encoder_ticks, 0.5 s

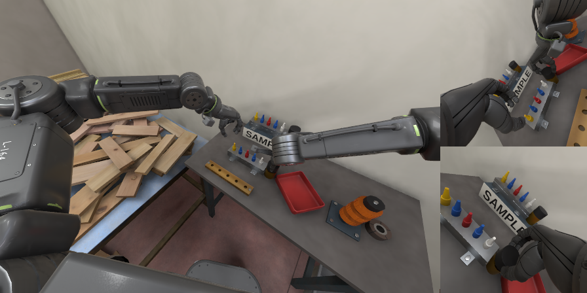R joints 113 32 -127 122 58 -73 119, 485 -126 72, -1 1 -100, 93 -36 -1, 36, tips 12 15 104, 21 63 105, 6 64 105, -8 36 47, -18 35 42. L joints 104 42 -101 107 91 -45 13, 520 45 172, 5 -6 -100, -56 82 -8, 27, tips 13 -19 104, 20 -59 105, 6 -59 105, -8 -34 56, -18 -33 50. Torso joints 704. Base. Camera 133 13 514, 67 12 -73, 17 -98 0
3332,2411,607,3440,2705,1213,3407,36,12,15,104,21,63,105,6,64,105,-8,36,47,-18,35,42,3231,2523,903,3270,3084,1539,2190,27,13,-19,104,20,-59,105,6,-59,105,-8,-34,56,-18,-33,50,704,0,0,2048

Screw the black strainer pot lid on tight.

3404,2139,488,3188,3207,1123,3844,21,15,33,100,19,54,104,5,54,103,-8,36,47,-18,35,42,3231,2523,903,3270,3084,1539,2191,27,13,-19,104,20,-59,105,6,-59,105,-8,-34,56,-17,-33,49,704,0,0,2048
